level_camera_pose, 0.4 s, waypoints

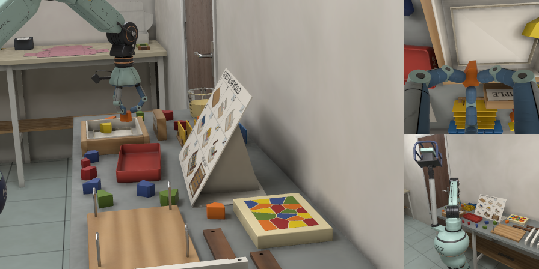R -254 477 2055, 0 100 -2, 38 2 93, 21, tips 0 -19 133, 16 9 133, -16 8 132. Base. Camera 586, -1 26 97, 100 3 0
R436619764500600498538502593021t500500500i500500500m500500500 B500500500

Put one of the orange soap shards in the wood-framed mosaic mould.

R431626766500600498510502599006t500504498i496496497m504497497
